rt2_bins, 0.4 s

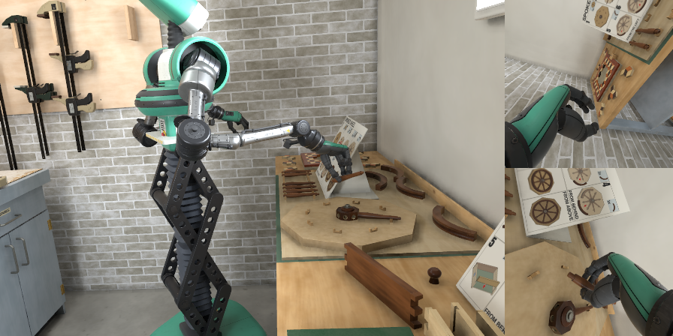R 361 -481 996, 19 -36 -91, 98 18 13, 15, tips 15 32 124, 24 62 126, 6 61 125, -10 42 59, -22 40 54. L 397 360 1055, 48 32 -82, -80 55 -25, 26, tips 15 -26 124, 24 -67 126, 7 -68 125, -10 -41 66, -21 -39 59. Base. Camera -444 -1481 1344, 42 88 -23, 89 -45 -7

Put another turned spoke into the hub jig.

0 109 61 107 166 145 97 255 130 128 128 128 128 128 128 128 128 128 128 128 128 128 128 128 128 128 128 128 128 186 128 128 128 128 128 128 128 128 128 128 128 128 128 128 128 128 128 128
